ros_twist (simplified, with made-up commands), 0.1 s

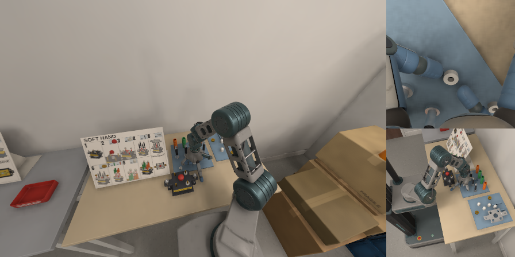R 497 58 0, 4 1 -100, -18 98 0, 32, tips 0 -25 128, 125 0 138, 0 25 127, -124 0 138. Base. Camera 23 149 747, 74 -13 -67, -17 -99 0

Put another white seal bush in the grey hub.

twist: {linear: {x: 0.000, y: 0.001, z: -0.004}, angular: {x: 0.00, y: 0.00, z: 0.00}}
gripper: {position: 0.023}
thumb: {thumb_x: 0.000, thumb_y: 0.025, thumb_z: 0.000}
index: {index_x: 0.000, index_y: 0.000, index_z: 0.000}
middle: {middle_x: 0.000, middle_y: -0.025, middle_z: 0.005}
ring: {ring_x: 0.000, ring_y: 0.000, ring_z: 0.000}
cmd_vel: {linear: {x: 0.000, y: 0.000}, angular: {z: 0.00}}
